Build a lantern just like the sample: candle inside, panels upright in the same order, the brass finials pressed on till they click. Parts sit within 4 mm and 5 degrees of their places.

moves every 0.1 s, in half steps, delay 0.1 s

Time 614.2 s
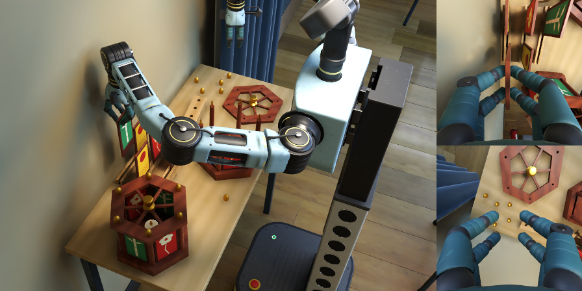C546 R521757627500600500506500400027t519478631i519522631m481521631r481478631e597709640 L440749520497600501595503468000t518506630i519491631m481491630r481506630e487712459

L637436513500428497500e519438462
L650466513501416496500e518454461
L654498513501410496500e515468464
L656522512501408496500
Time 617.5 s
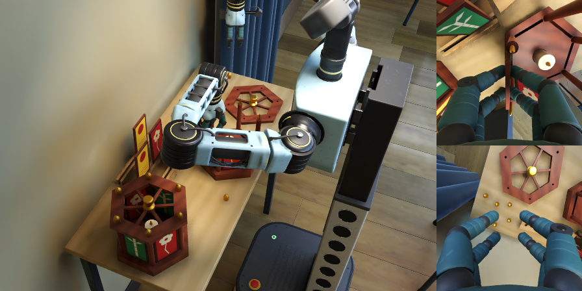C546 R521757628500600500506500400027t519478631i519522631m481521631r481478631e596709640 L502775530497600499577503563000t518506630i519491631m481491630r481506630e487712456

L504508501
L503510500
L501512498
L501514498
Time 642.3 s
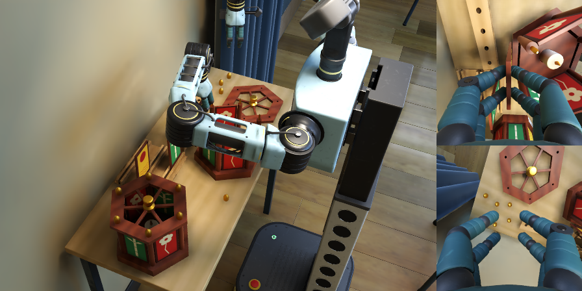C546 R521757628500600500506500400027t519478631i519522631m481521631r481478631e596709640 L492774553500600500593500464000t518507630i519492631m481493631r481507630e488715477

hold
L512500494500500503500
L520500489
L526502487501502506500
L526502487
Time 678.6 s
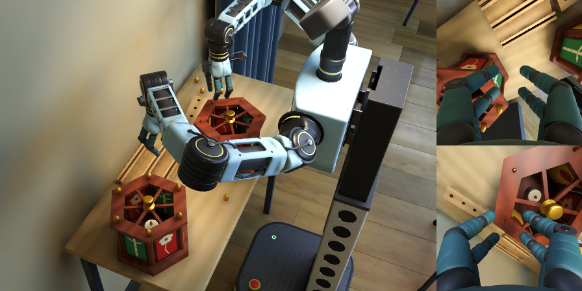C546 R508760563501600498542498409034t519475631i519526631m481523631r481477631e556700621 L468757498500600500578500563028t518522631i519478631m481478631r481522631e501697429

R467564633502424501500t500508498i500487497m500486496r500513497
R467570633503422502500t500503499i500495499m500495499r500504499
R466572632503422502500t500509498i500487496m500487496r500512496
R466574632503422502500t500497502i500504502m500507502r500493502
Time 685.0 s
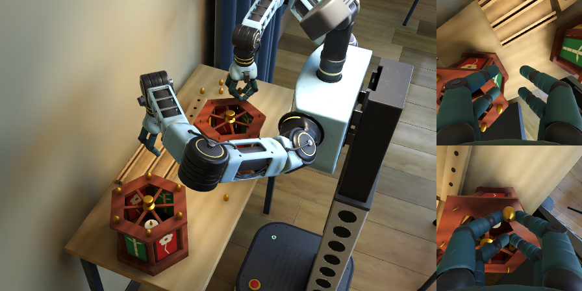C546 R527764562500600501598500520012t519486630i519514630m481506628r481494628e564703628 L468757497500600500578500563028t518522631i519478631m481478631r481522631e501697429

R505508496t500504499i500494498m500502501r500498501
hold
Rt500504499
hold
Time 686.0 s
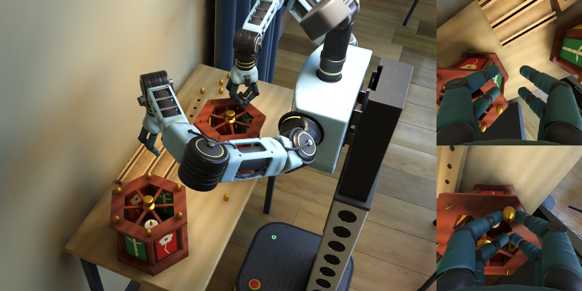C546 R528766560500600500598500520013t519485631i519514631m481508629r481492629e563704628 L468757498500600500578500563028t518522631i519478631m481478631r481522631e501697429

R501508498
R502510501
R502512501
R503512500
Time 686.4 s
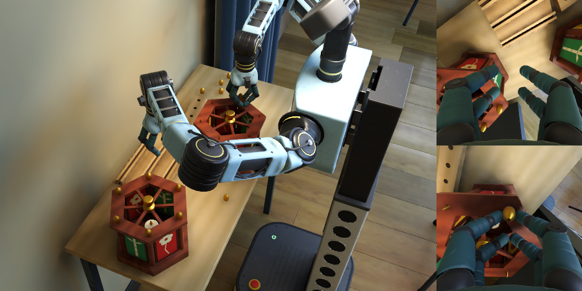C546 R528768560500600500598500520013t519485631i519514631m481508629r481492629e562705628 L468757498500600500578500563028t518522631i519478631m481478631r481522631e501697429

R503512500
hold
hold
hold
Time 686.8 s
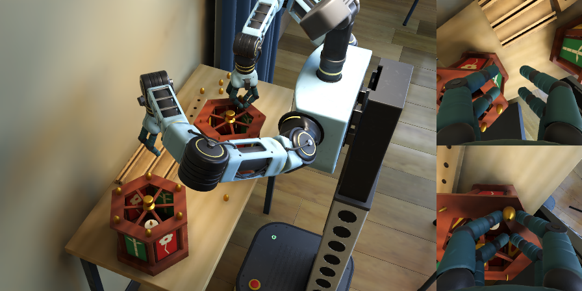C546 R528770560500600500598500520013t519485631i519514631m481508629r481492629e562706628 L468757498500600500578500563028t518522631i519478631m481478631r481522631e501697429

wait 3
R503502502
hold
hold
Rm500499500r500501500
Rt500506498i500491497m500498499r500502499
Rt500507497i500490496m500496498r500504498
Rt500508497i500488496m500495498r500505498
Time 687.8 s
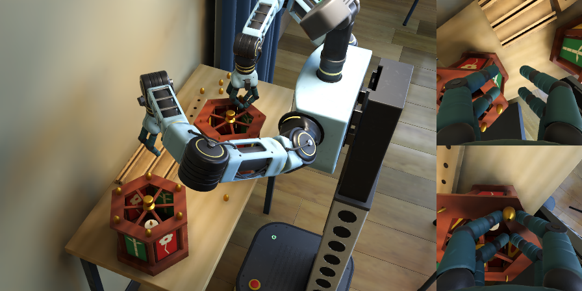C546 R528770560500600500598500520012t519486631i519514631m481507628r481493629e562706628 L468757497500600500578500563028t518522631i519478631m481478631r481522631e501697429

Rt500506497i500490496m500496498r500504498
Rt500502500i500497499m500499500r500501500
Rt500498500i500501500m500502500r500498500
Rt500496500i500504500m500504500r500496500
Rt500496500i500504500m500505500r500495500
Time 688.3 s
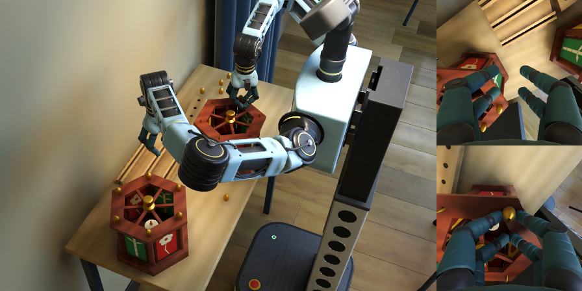C546 R528770560500600500598500520013t519485631i519515631m481507628r481493628e562706628 L468757497500600500578500563028t518522631i519478631m481478631r481522631e501697429

hold
Rm500506501r500494501
Rm500507502r500494502
R503498500i500501500r500494502
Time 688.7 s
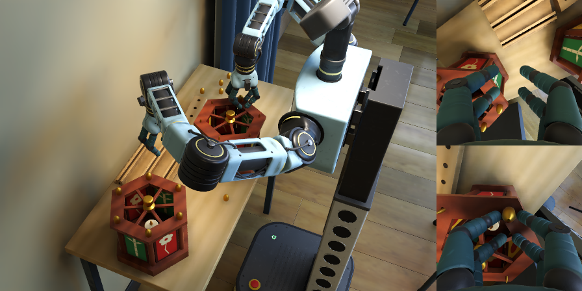C546 R528770560500600500598500520021t519481630i519518631m481512628r481488629e562706628 L468757498500600500578500563028t518522631i519478631m481478631r481522631e501697429

R503492500m500505502r500495502
R502482501
R502470501e506482499
R502460504
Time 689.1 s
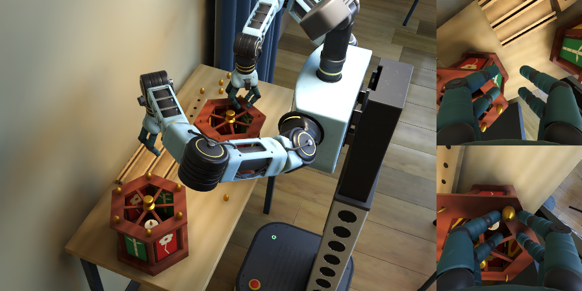C546 R528769560500600500598500520022t519481631i519519631m481518630r481482631e563706628 L468757498500600500578500563028t518522631i519478631m481478631r481522631e501697429

R502464504r500499500
R502474504m500501500
hold
hold
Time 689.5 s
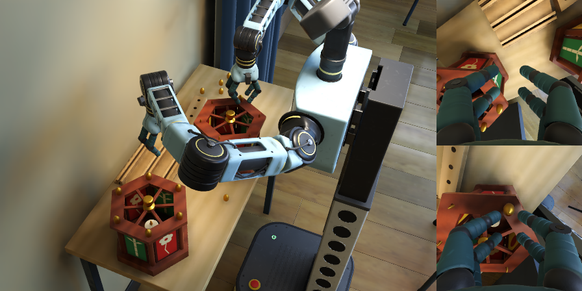C546 R528764561500600500598500520022t519481631i519519631m481519631r481481631e564703628 L468757497500600500578500563028t518522631i519478631m481478631r481522631e501697429

R502496501
Rt500504500i500496500m500496500r500505500
hold
R503498500i500496500m500496500
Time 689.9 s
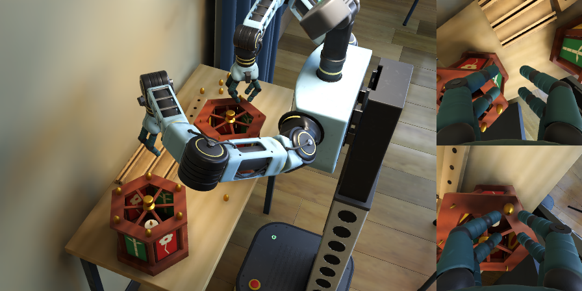C546 R528763561500600500598500520021t519482631i519519631m481519631r481481631e564703628 L468757498500600500578500563028t518522631i519478631m481478631r481522631e501697429

Rt500504500i500496500m500496500r500505500
R503498500i500496500m500496500r500505500
Rt500504500i500496500m500496500
Rt500504500i500496500m500496500r500505500
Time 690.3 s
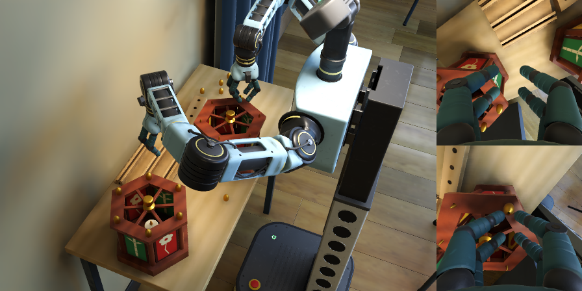C546 R528763561500600500598500520011t519487631i519514631m481514631r481487631e564703628 L468757498500600500578500563028t518522631i519478631m481478631r481522631e501697429

Ri500496500m500496500r500505500
Rt500504500i500496500m500496500
Rt500504500i500496500m500496500r500505500
Ri500496500m500496500
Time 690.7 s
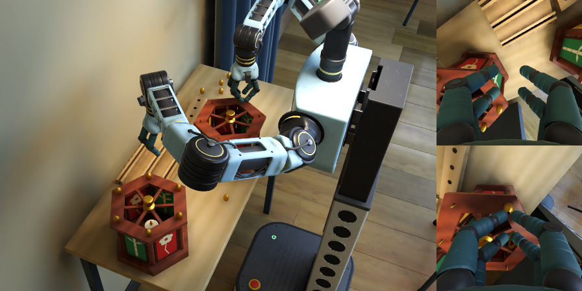C546 R528763561500600500598500520002t519491631i519510631m481510631r481492631e564703628 L468757498500600500578500563028t518522631i519478631m481478631r481522631e501697429

Rt500504500i500496500m500496500
Rt500507496i500488494m500487494r500513493
R502500501t500519489i500471481m500470481r500530480
R502502501t500515492i500476486m500476486r500524485
R502504501t500507497i500487494m500487493r500514493
R503508500t500501500i500497499m500497498r500504498
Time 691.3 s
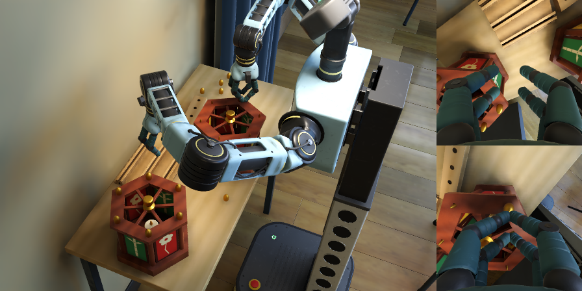C546 R528763561500600500598500520000t519496630i519506630m481506631r481496631e564703628 L468757498500600500578500563028t518522631i519478631m481478631r481522631e501697429

R503510500t500500499i500498499m500497498r500503498
R503512500t500500499m500497498
R503516500t500501499i500497498
R503520500
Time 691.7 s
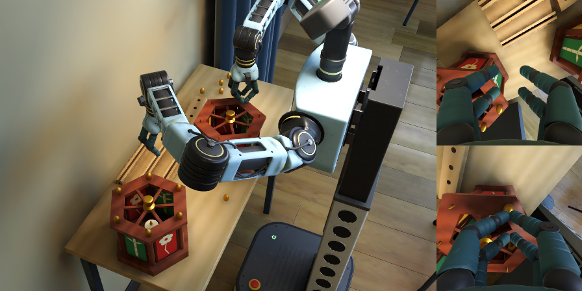C546 R528765561500600500598500520000t519494630i519507631m481507631r481495631e564703628 L468757498500600500578500563028t518522631i519478631m481478631r481522631e501697429

R503524500t500503499i500495497m500493497r500507497
R503526500i500494498m500492497r500508497
R502526501t500503500
hold
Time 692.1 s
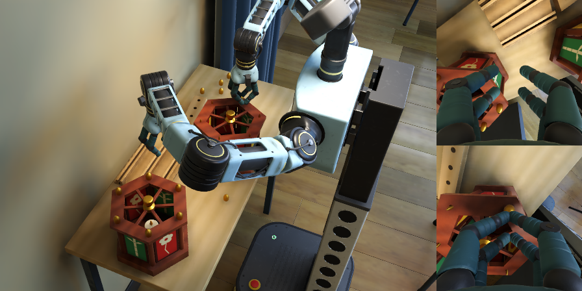C546 R528766561499600501598501520000t519495629i519506629m481507630r481495630e563704628 L468757497500600500578500563028t518522631i519478631m481478631r481522631e501697429

Rt500503500m500492497
Rm500493497r500507497
Rt500504500i500492498m500491497r500509497
hold
R503516502t500503500i500494498m500493497r500507497
R503488502497500498500t500501500i500498500m500498499r500502499
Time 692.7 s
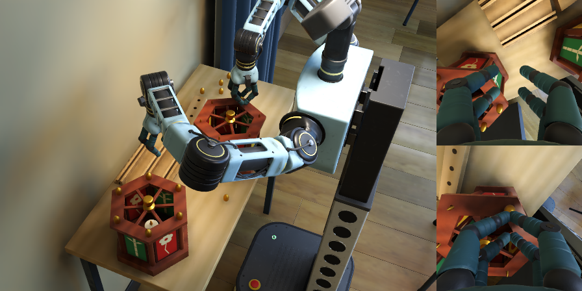C546 R528766561498600502598501520000t519495629i519506630m481507631r481495631e563704628 L468757497500600500578500563028t518522631i519478631m481478631r481522631e501697429

R503460507498500499500t500499500i500501500m500501500r500499500
R496450527499500502500t500496500i500503500m500503500r500496500
R490456552t500491500i500508500m500508499r500489499
R482490581t500486502i500513501m500513500r500485500
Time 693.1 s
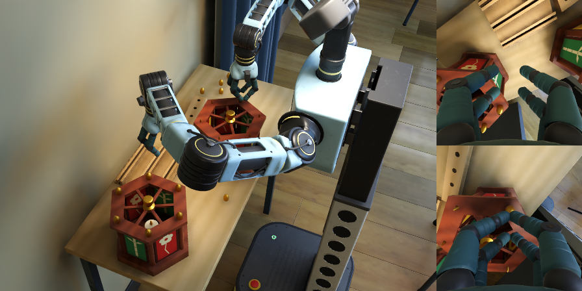C546 R527761563499600502598501520000t519493629i519508630m481509631r481493631e564703628 L467757498500600500578500563028t518522631i519478631m481478631r481522631e501697429

R475526605t500488502i500512501r500487500
R471556621500500497500t500491501i500509501m500508500
R468574629r500496500e562546537
R468584629e557544530
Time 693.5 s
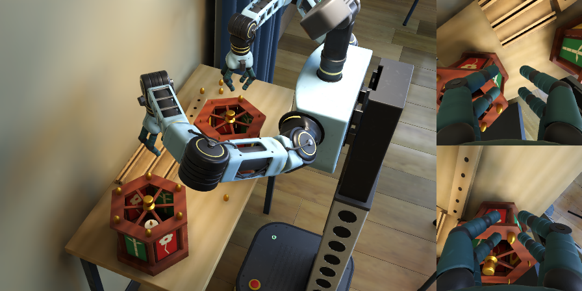C546 R523765578499600501598501520024t519480631i519520631m481521631r481479631e573707634 L468757498500600500578500563028t518522631i519478631m481478631r481522631e501697429

R470590626e552540524
R472592622500500500500
R472596620t500500501
R470600619
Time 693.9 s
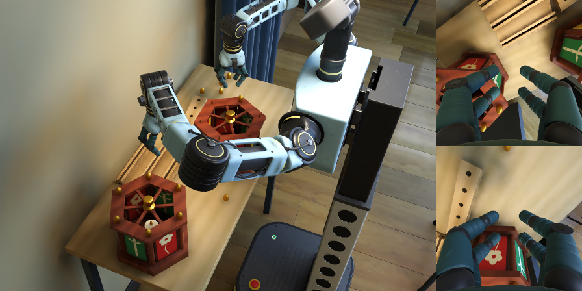C546 R518778597500600500598500520027t519478631i519521631m481522631r481478631e582713638 L468757498500600500578500563028t518522631i519478631m481478631r481522631e501697429

R473604615
R474610606
R479612595
R484602572
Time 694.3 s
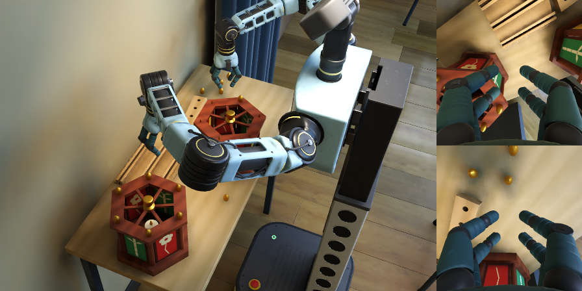C546 R514794614500600499598500520027t519478631i519521631m481522631r481478631e584719640 L468757498500600500578500563028t518522631i519478631m481478631r481522631e501697429

R491584547
R496556524
R498530510502500501500
hold
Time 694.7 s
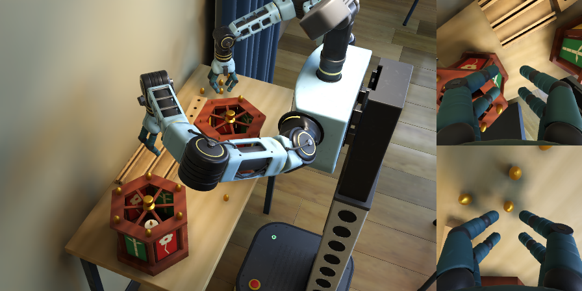C546 R512806622500600499598500520027t519478631i519521631m481522631r481478631e582724639 L468757498500600500578500563028t518522631i519478631m481478631r481522631e501697429

hold
R501500498
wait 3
R501498498
hold
hold
R501512498
R501528498
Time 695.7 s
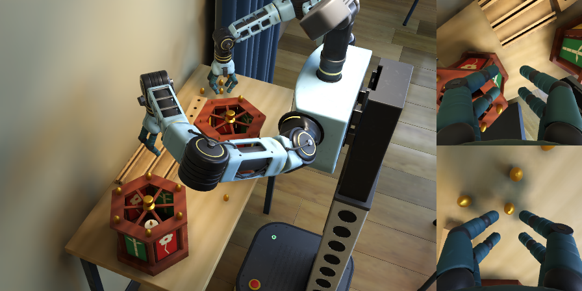C546 R512807622500600500598500520027t519478631i519521631m481522631r481478631e582725639 L468757498500600500578500563028t518522631i519478631m481478631r481522631e501697429

R502538497e482506495
R502540497t500506500i500496500m500495500r500506500e486508495
R502530497
R501520498t500506500i500496500
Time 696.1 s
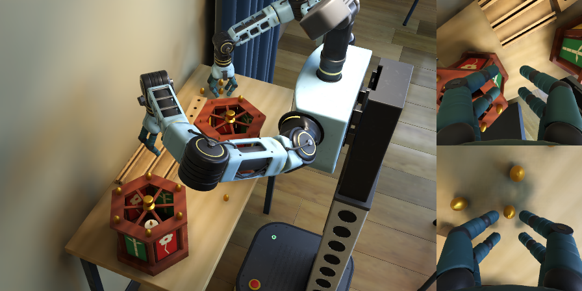C546 R512812622500600500598500520025t519479632i519521631m481521631r481479631e580726639 L468757498500600500578500563028t518522631i519478631m481478631r481522631e501697429

Rt500505499i500496500m500495500r500505499
Ri500496500m500495500r500504500
Rt500502500i500496500
Rt500504498i500495498m500496498r500505498
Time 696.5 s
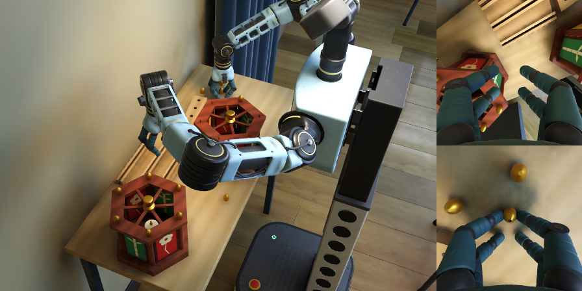C546 R512814621500600500598500520015t519486631i519517631m481515631r481485631e579726638 L468757498500600500578500563028t518522631i519478631m481478631r481522631e501697429

Rt500508497i500489496m500491496r500510496
Rt500511495i500484493m500487494r500514493
R503496500t500510496
R502476497t500510496i500484493r500508496
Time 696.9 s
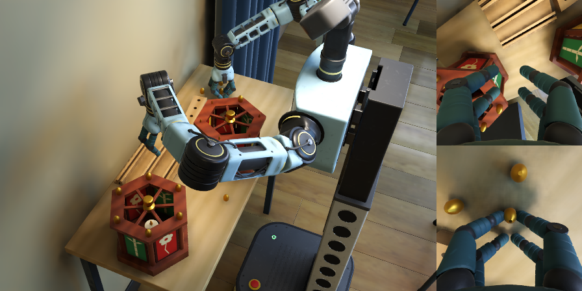C546 R512814621500600500598500520012t519487630i519516631m481508628r481494628e579727638 L468757498500600500578500563028t518522631i519478631m481478631r481522631e501697429

R501450488m500493497
R497418466
R494394442
R493382417
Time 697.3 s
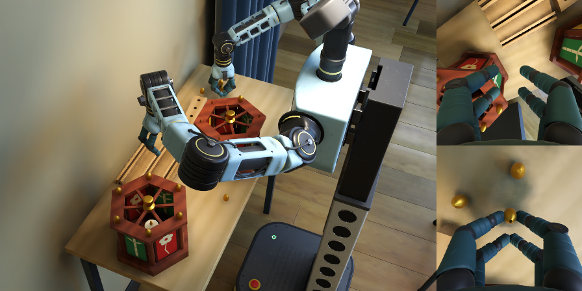C546 R512809620500600500598500520011t519488630i519515630m481507628r481495627e581725639 L468757498500600500578500563028t518522631i519478631m481478631r481522631e501697429

R491382398
R489386387e460454484
R489390377 Le499496504
R488394374
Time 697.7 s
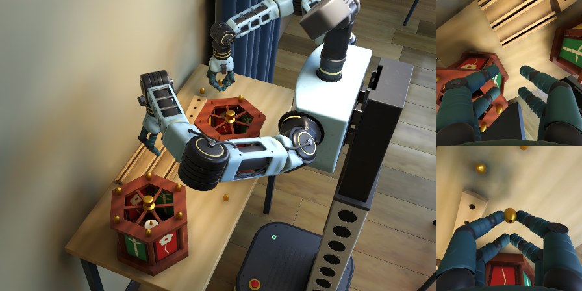C546 R510791607499600500598501520011t519488630i519515630m481507628r481495627e578719638 L468757498500600500578500563028t518522631i519478631m481478631r481522631e501697429

R489398370
R488402367
R490406365
R489410363
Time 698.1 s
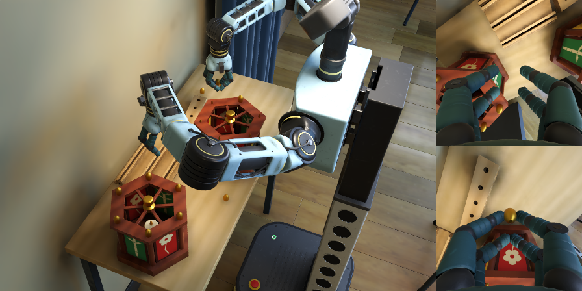C546 R508776588500600500598500520011t519488630i519515630m481507628r481495627e569711633 L468757498500600500578500563028t518522631i519478631m481478631r481522631e501696429

R489418363
R491438371
R492464387
R496500419
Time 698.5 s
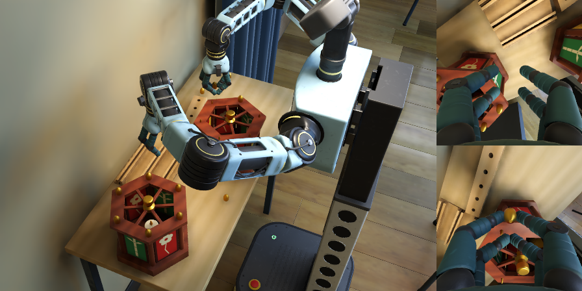C546 R505763567500600501598500520011t519488630i519515630m481507628r481495627e557705624 L468757497500600500578500563028t518522631i519478631m481478631r481522631e501696429

R497528452
R501532478
hold
hold
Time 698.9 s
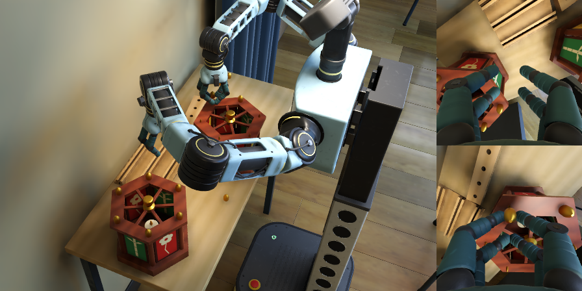C546 R504765557500600500598500520011t519488630i519515630m481507628r481495627e550705618 L468757497500600500578500563028t518522631i519478631m481478631r481522631e501696429

hold
hold
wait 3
R503500502
hold
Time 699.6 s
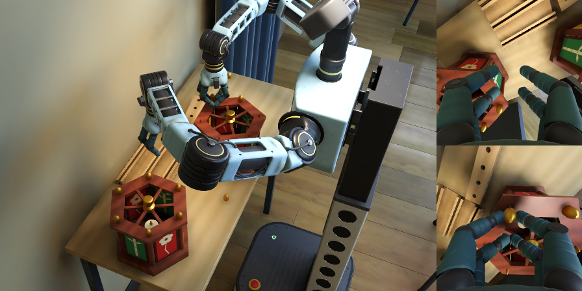C546 R504766557500600500598500520011t519488630i519515630m481507628r481495627e550705618 L468757497500600500578500563028t518522631i519478631m481478631r481522631e501696429

R503500502
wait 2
R502500501
R500502503
R500506503
R500508503
R502512501
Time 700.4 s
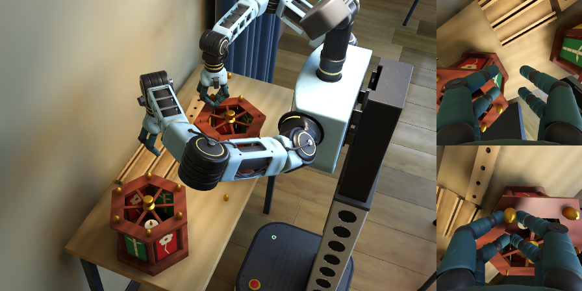C546 R504766557500600500598500520011t519488630i519515630m481507628r481495627e550706618 L468757497500600500578500563028t518522631i519478631m481478631r481522631e501696429

R502512501
R503514500
R503512500
R503510500
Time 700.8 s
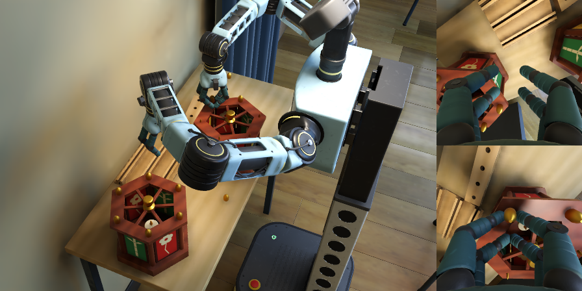C546 R504768557500600500598500520011t519488630i519515630m481507628r481495627e550707618 L468757497500600500578500563028t518522631i519478631m481478631r481522631e501696429

hold
R503504502
Rt500509497i500483493
hold
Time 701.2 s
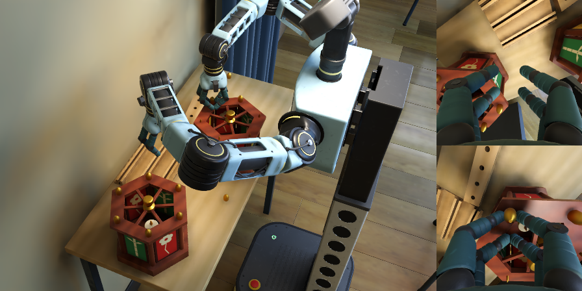C546 R504770557500600500598500520011t519488630i519515630m481507628r481495627e550707618 L468757497500600500578500563028t518522631i519478631m481478631r481522631e501696429

hold
Rt500507498i500487495m500495498r500505498
Rt500503499i500496498m500498499r500502499
Rt500499500i500501500m500501500r500499500
